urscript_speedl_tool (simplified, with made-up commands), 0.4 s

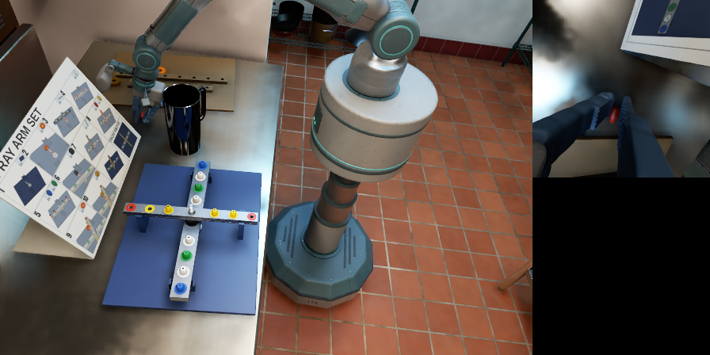R -323 870 950, -24 97 0, -97 -24 2, 13. Base. Camera 1777, 7 76 64, 100 -10 0

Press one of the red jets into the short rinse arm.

speedl(in_tool([0.000, 0.010, -0.032, 0.00, 0.00, 0.00]), a=5)
rq_move(226)
set_base([0.000, 0.000, 0.000])
